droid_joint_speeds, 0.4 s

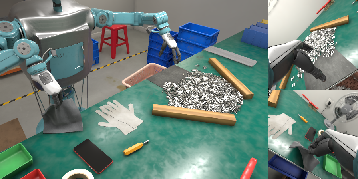R joints 74 58 -45 135 -119 97 -113, 483 -222 139, -8 11 -99, 100 -4 -8, 0, tips 14 37 125, 22 49 125, 5 49 125. L joints 19 80 10 115 71 -72 24, 510 440 138, 0 0 -100, -100 0 0, 96, tips 15 12 123, 21 -106 124, 4 -106 125. Torso joints 157. Camera 1097 -456 640, -56 60 -57, 70 71 6

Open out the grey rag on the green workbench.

[0.49, -0.25, -0.19, 0.00, 0.47, 0.20, 0.40, 1.00, 0.000, 0.000, 0.000, 0.000, 0.000, 0.000, 0.000, 0.000, 0.000, 0.00, 0.00, -0.01, 0.00, 0.00, 0.01, 0.00, 0.00, 0.000, 0.000, 0.000, 0.000, 0.000, 0.000, 0.000, 0.000, 0.000, 0.002]
